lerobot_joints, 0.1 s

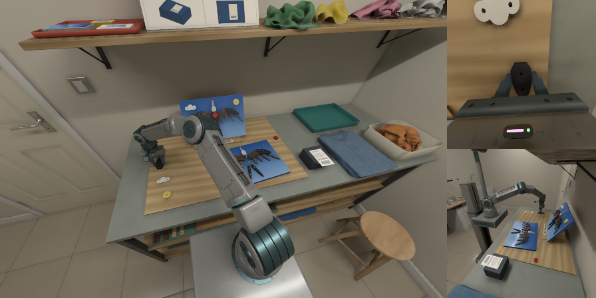R joints -14 65 39 66 -41 62 -124, 604 359 853, 0 -1 -100, 2 100 -1, 42. Torso joints 532. Base. Head -14 47. Camera 1 130 1543, 66 -17 -73, -25 -97 0
{"j1.pos": -14.1, "j2.pos": 65.0, "j3.pos": 39.1, "j4.pos": 66.2, "j5.pos": -40.5, "j6.pos": 62.1, "j7.pos": -123.7, "grip.pos": 39, "t1.pos": 532.4, "forward.pos": 0.0, "left.pos": 0.0, "turn_left.pos": 0.0, "pan.pos": -14.5, "tilt.pos": 47.1}

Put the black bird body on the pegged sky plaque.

{"j1.pos": -13.0, "j2.pos": 62.2, "j3.pos": 39.4, "j4.pos": 68.1, "j5.pos": -39.3, "j6.pos": 62.9, "j7.pos": -121.7, "grip.pos": 27, "t1.pos": 532.5, "forward.pos": 0.0, "left.pos": 0.0, "turn_left.pos": 0.0, "pan.pos": -14.4, "tilt.pos": 47.1}
